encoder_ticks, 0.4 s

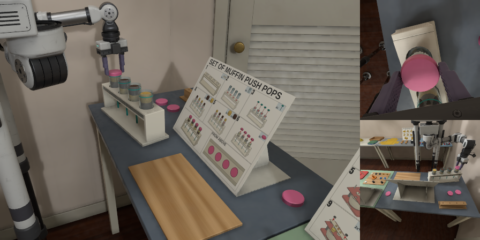R joints -108 95 80 119 81 96 72, 520 312 182, 0 0 -100, 99 11 0, 55. Torso joints 602. Base. Camera 187 -840 550, 43 78 -45, 88 -48 0
819,3134,2958,3402,2966,3138,2864,55,602,0,0,2048

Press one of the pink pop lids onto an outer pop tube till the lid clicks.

818,3143,2942,3397,2950,3147,2866,45,602,0,0,2048
